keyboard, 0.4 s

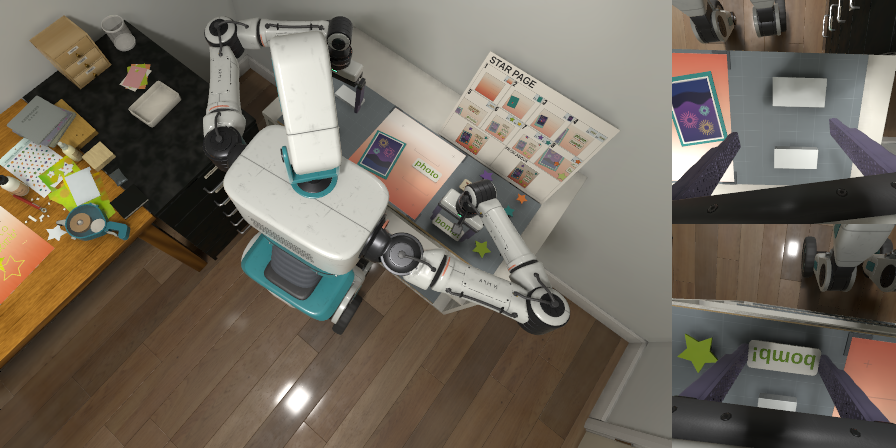R 364 1107 361, 0 100 0, -77 0 64, 99. L 17 1000 750, 0 100 0, -87 0 49, 128. Base. Camera 1152, 1 95 32, 100 -1 0

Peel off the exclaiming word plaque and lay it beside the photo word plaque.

R> a19 r24 w39 x5
